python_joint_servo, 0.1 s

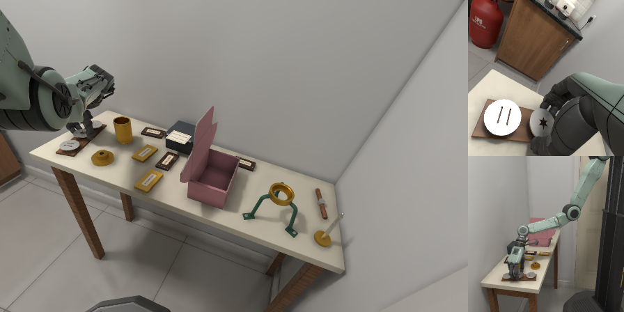R joints 1 21 59 34 -60 -65, 650 104 32, 0 0 -100, 61 79 0, 50, tips 19 21 149, 31 91 150, 8 90 150, -14 50 71. Torso joints 810. Base. Camera -107 -226 555, 74 -27 -62, -20 -96 18
arm.servo_j([0.011, 0.366, 1.026, 0.588, -1.047, -1.133])
arm.gripper.move(0.050)
arm.move_thumb(0.019, 0.021, 0.149)
arm.move_index(0.031, 0.091, 0.150)
arm.move_middle(0.008, 0.090, 0.150)
arm.move_ring(-0.014, 0.050, 0.071)
torso.move(0.810)
base.move(0.000, 0.000, 0.000)

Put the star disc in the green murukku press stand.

arm.servo_j([0.012, 0.356, 1.072, 0.577, -1.078, -1.112])
arm.gripper.move(0.036)
arm.move_thumb(0.021, 0.031, 0.148)
arm.move_index(0.031, 0.085, 0.149)
arm.move_middle(0.008, 0.085, 0.149)
arm.move_ring(-0.014, 0.051, 0.068)
